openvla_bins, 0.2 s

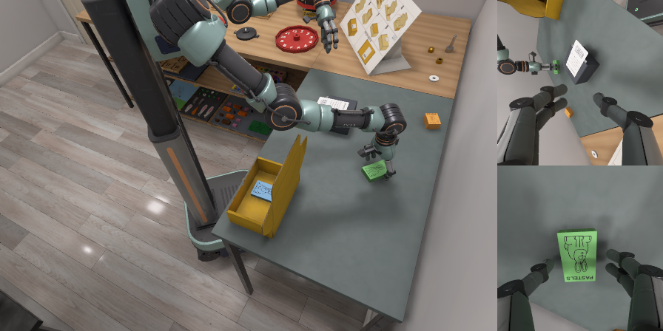R 441 3 1064, 20 55 81, -32 -74 59, 77, tips 0 -47 146, 12 46 147, -12 46 147. L 310 -452 1196, 21 97 10, -3 -10 100, 38, tips 0 28 145, 12 -27 147, -12 -27 147. Base. Camera 1764, -11 -58 -81

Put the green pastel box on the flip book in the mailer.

129 134 136 129 129 127 155 128 128 128 128 128 128 128 128 128 128 128 128 128 128 128 77 128 128 128 128 128 128 128 128 128 128 128 128
